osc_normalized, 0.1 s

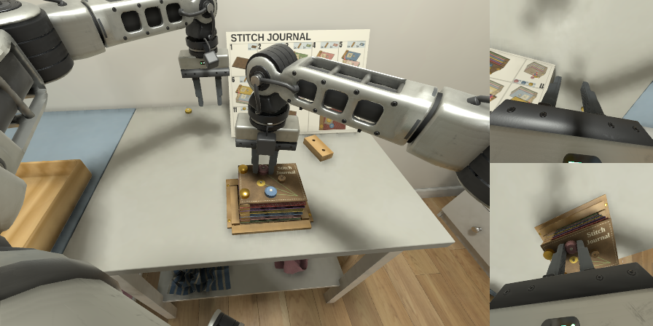R 416 132 100, 0 0 -100, 33 -94 0, 22. L 541 338 147, 0 0 -100, -51 86 0, 38. Base. Head 25 46. Camera 113 34 439, 63 30 -72, 43 -90 0

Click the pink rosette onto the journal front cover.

[0.000, 0.001, 0.000, -0.012, -0.006, 0.000, 0.32, 0.000, 0.000, 0.000, 0.000, 0.000, 0.000, 0.30, 0.000, 0.000, 0.000, 0.000, 0.000]
